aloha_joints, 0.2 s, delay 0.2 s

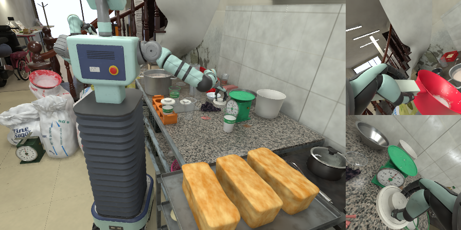R joints -20 61 14 97 55 -93 109, 268 -661 186, 0 1 -100, 13 -99 -1, 37, tips 13 14 105, 18 64 106, 4 63 105. L joints 51 21 26 112 73 -127 54, 538 299 543, 43 -28 -86, -90 -5 -44, 27, tips 12 -18 104, 17 -57 105, 3 -58 105. Torso joints 372. Base. Camera -1030 -417 731, 88 6 -47, 8 -100 3
[0.883, 0.366, 0.451, 1.948, 1.282, -2.221, 0.943, 0.33, 0.012, -0.018, 0.104, 0.017, -0.057, 0.105, 0.003, -0.058, 0.105, -0.346, 1.071, 0.249, 1.684, 0.956, -1.615, 1.901, 0.46, 0.013, 0.014, 0.105, 0.018, 0.064, 0.106, 0.004, 0.063, 0.105, 0.372, 0.000, 0.000, 0.000]

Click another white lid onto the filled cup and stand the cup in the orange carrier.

[0.883, 0.365, 0.451, 1.946, 1.278, -2.217, 0.939, 0.14, 0.014, -0.036, 0.099, 0.017, -0.045, 0.102, 0.003, -0.052, 0.102, -0.520, 1.048, 0.435, 1.618, 1.003, -1.655, 1.987, 0.27, 0.015, 0.036, 0.099, 0.017, 0.048, 0.102, 0.004, 0.057, 0.104, 0.372, 0.000, 0.000, 0.000]
